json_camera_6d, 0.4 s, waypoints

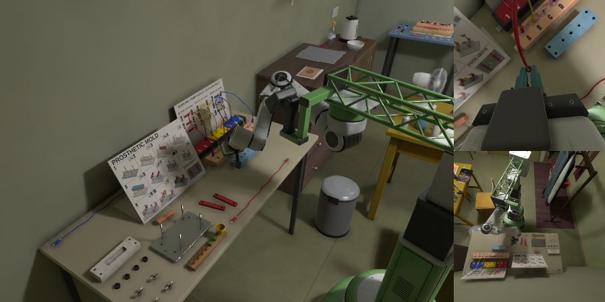R 3 14 1627, -24 32 92, 92 -21 32, 10. Base. Camera 1086, -1 -82 -57
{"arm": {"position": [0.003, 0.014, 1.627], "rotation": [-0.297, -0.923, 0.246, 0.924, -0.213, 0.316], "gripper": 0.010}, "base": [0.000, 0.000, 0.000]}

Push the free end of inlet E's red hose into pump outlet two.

{"arm": {"position": [-0.049, -0.037, 1.717], "rotation": [-0.392, -0.906, 0.159, 0.855, -0.296, 0.425], "gripper": 0.000}, "base": [0.000, 0.000, 0.000]}
